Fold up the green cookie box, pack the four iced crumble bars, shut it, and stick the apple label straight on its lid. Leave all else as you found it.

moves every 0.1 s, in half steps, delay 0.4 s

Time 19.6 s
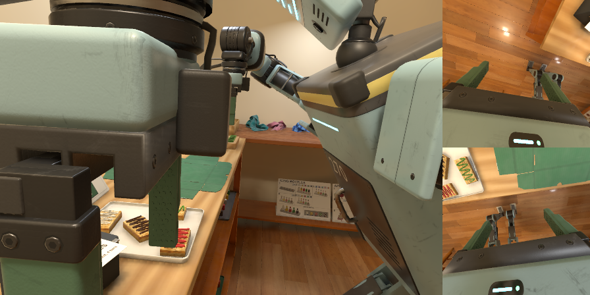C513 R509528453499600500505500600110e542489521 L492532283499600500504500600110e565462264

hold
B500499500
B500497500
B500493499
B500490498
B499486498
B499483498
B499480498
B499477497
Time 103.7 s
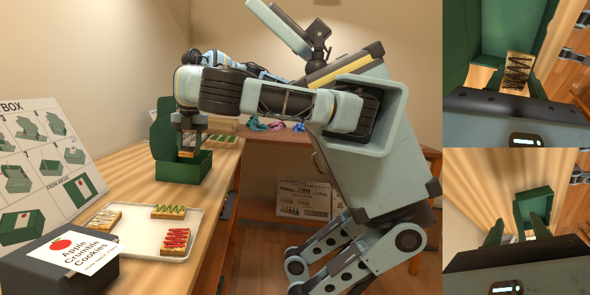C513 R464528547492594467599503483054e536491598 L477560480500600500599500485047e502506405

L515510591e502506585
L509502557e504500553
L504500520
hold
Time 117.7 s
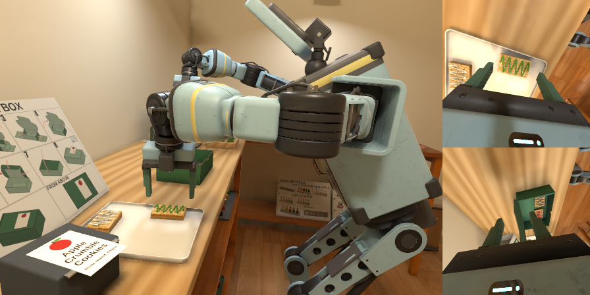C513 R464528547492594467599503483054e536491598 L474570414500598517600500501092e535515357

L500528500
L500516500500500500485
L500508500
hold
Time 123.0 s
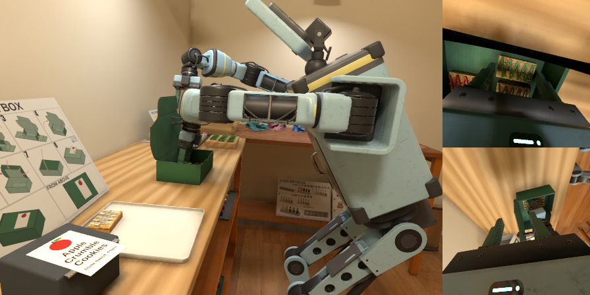C513 R464528547492594467599503483054e536490598 L468577514482598503515500599084e499515438

L506486401
L507500395e509496396
L508500393e516498395
L508500393e521498402
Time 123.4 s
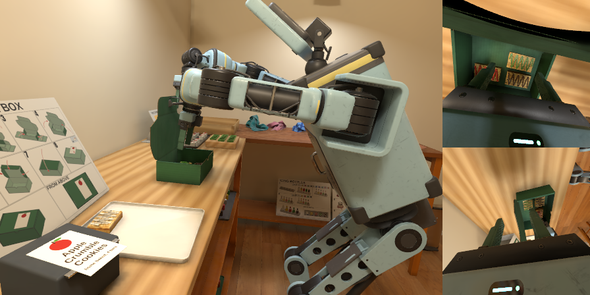C513 R464528547492594467599503483054e536490598 L469559508482598503515500599084e499505431

L508500393
L507500395500498500500
L507504395500496500503
L495500396498496499500
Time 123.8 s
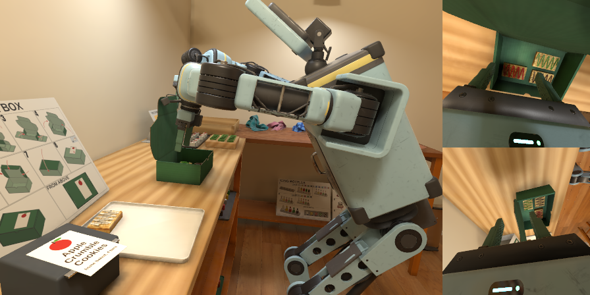C513 R464528547492594467599503483054e536491598 L470558486482598503515500599084e501504410

L484500398498494499500e541500426
L469502402500494500500
L458502405500494500500
L451504407499494497500
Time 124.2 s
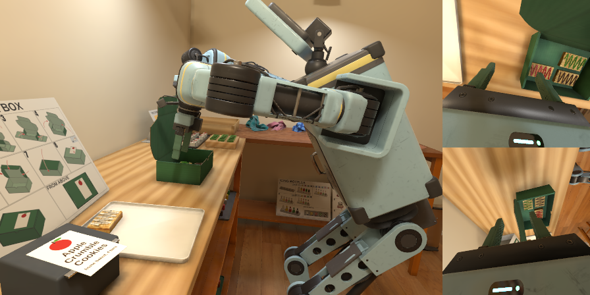C513 R464528547492594467599503483054e536490598 L472558463482598503514500599087e508505389

L448502407498494499504
L448502407500494500500e520502476
L448502407500494500500e518498480
L448502407500494500500
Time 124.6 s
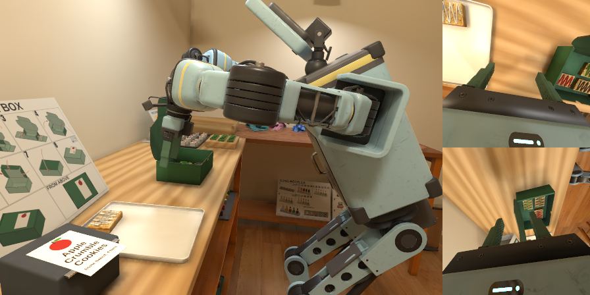C513 R464528547491594467599503483054e536490598 L466558442482598502510500599087e517507375

L449504410499494502500
L449506410499494502500
L452516414500494500503
L465548437500494500500
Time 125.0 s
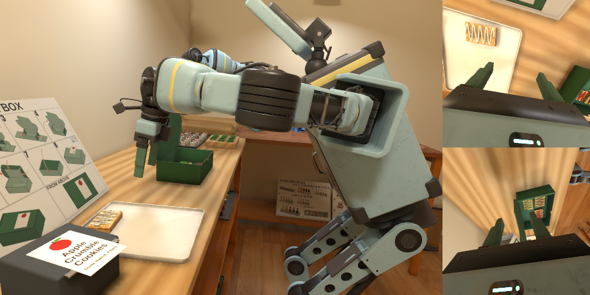C513 R464528547491594467599503483054e536490598 L454558421483599501506500600091e521508369

L478572466499496502500
L492554485e495514502
L497520496499498502500
hold
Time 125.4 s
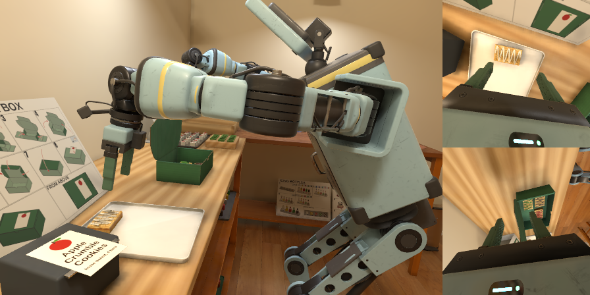C513 R464528547491594467599503483054e536490598 L443560402483599501501500600094e522510368

hold
hold
L498526504
L497552505500502500500
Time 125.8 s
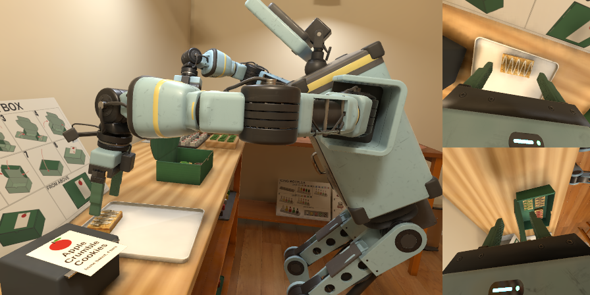C513 R464528547492594467599503483054e536490598 L441570397482598500499500600094e522513368

L500556504
L499542502
L499526502
L500516500
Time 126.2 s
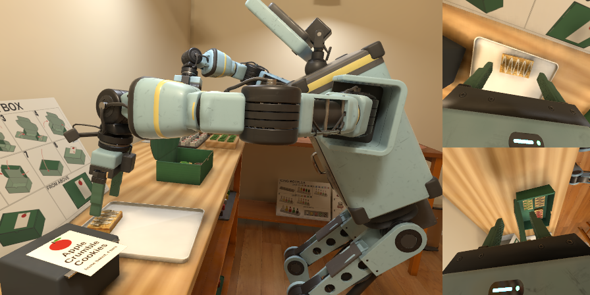C513 R464528547492594467599503483054e536490598 L440572398482598500499500600094e522514368

L500508500
hold
L500502500500500500483
hold
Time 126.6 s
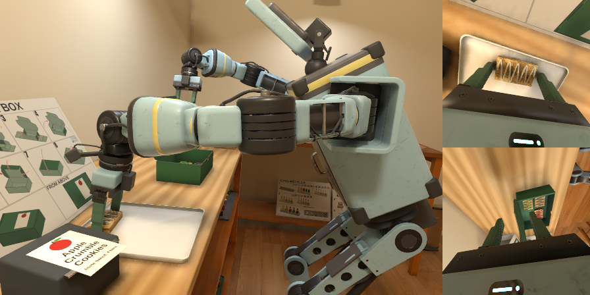C513 R464528547492594467599503483054e536490598 L440582398482598500500500600094e521518369

hold
hold
L500500500
L500490500500500500497
